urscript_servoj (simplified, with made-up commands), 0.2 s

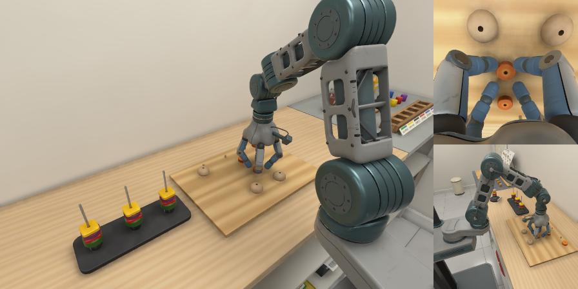R joints 20 -1 17 115 0 48 -63, 546 -169 44, 0 0 -100, 72 69 0, 38, tips 0 -29 157, 28 0 157, 0 28 157, -29 0 158. Torso joints 580. Base. Camera 115 343 516, 67 -53 -52, -62 -78 -1
servoj([0.3404, -0.0089, 0.3035, 2.0059, 0.0003, 0.8332, -1.0930])
rq_move(194)
set_thumb([0.000, -0.029, 0.157])
set_index([0.028, 0.000, 0.157])
set_middle([0.000, 0.028, 0.157])
set_ring([-0.029, 0.000, 0.158])
set_torso([0.580])
set_base([0.000, 0.000, 0.0000])

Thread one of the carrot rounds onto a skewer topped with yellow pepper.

servoj([0.3406, -0.0094, 0.3335, 2.0181, 0.0005, 0.7896, -1.0924])
rq_move(193)
set_index([0.029, 0.000, 0.157])
set_middle([0.000, 0.029, 0.157])
set_ring([-0.029, 0.000, 0.157])
set_base([0.000, 0.000, 0.0002])
